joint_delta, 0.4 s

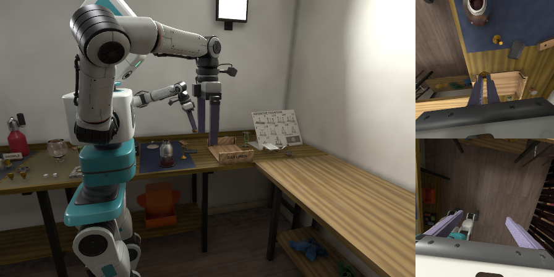R joints -14 137 34 105 -43 88 -145, 380 -284 374, 0 0 -100, 0 -100 0, 128. L joints 78 69 -62 113 -100 93 42, 483 348 231, 33 1 -95, -3 100 0, 10. Torso joints 399. Base. Camera 192 -927 569, 27 92 -30, 96 -28 1

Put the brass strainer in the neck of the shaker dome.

R498501500498500500499500 L500499500498500500499490 B426500504
